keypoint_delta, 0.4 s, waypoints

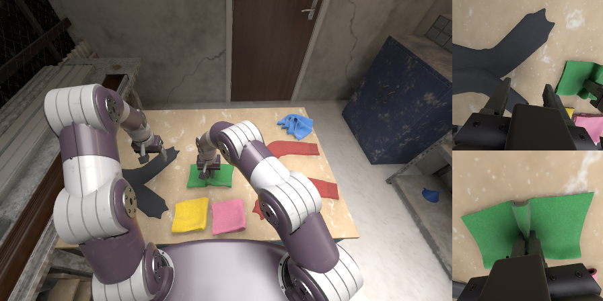R -70 760 455, 0 100 -1, 100 0 1, 10. L -286 640 462, 0 100 9, 100 -1 1, 62. Base. Head 0 52. Camera 1599, 0 79 62, 100 0 0

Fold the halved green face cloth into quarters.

R500493499505499500495499500 L500500500 B500500500
